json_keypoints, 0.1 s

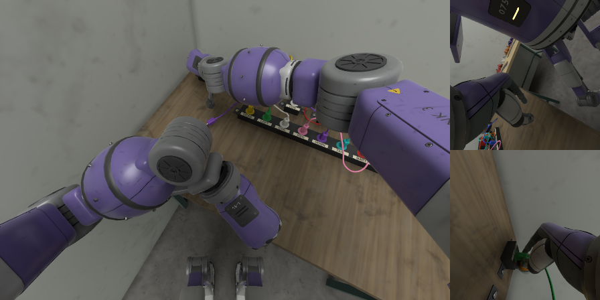R 710 64 45, 72 -27 -64, 45 88 14, 0, tips 11 39 122, 15 63 126, 7 45 63, -10 43 55. L 205 -67 95, 17 -38 -91, 83 55 -8, 15, tips 15 -26 124, 15 -67 126, 6 -44 75, -10 -40 66. Base. Head 0 62. Camera 155 0 482, 47 0 -88, 0 -100 0
{"right": {"points": [623.4, 96.2, 121.2, 705.6, 54.9, 43.4, 714.6, 72.5, 46.2], "thumb": [11.0, 39.2, 122.3], "index": [15.3, 62.5, 125.8], "middle": [6.8, 44.9, 62.6], "ring": [-10.2, 43.3, 55.4]}, "left": {"points": [185.2, -21.4, 204.1, 219.3, -57.8, 93.6, 190.7, -77.0, 96.5], "thumb": [15.1, -26.0, 124.5], "index": [14.9, -67.5, 125.6], "middle": [6.4, -43.5, 74.5], "ring": [-9.8, -40.1, 66.0]}, "base": [0.0, 0.0, 0.000], "head": [0.001, 1.080]}

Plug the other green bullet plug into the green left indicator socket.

{"right": {"points": [623.5, 95.5, 120.5, 705.3, 53.7, 42.6, 714.5, 71.8, 45.3], "thumb": [10.5, 38.6, 122.3], "index": [15.3, 64.6, 125.8], "middle": [6.7, 44.9, 63.4], "ring": [-10.2, 43.3, 55.3]}, "left": {"points": [185.1, -21.4, 204.1, 219.2, -57.9, 93.6, 190.7, -77.0, 96.5], "thumb": [15.3, -25.8, 124.4], "index": [14.7, -67.5, 125.6], "middle": [6.3, -43.5, 75.0], "ring": [-9.6, -40.1, 65.8]}, "base": [-0.2, 0.0, 0.000]}
